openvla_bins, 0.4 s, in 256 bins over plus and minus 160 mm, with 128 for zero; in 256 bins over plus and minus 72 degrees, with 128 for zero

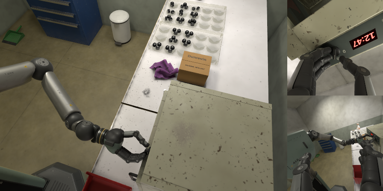R -358 404 326, 2 -82 57, 97 16 20, 126, tips 0 -75 145, 23 74 147, 0 74 147, -23 74 147. L -2 198 686, 95 26 -17, 26 -96 -6, 21, tips 0 20 145, 23 -19 147, 0 -19 147, -23 -18 147. Camera 1084, -2 -52 -86

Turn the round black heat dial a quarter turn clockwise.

128 128 128 128 128 128 255 128 128 128 128 128 128 128 128 128 128 128 128 104 122 133 128 128 128 63 128 133 128 128 123 128 128 123 128 128 122 128
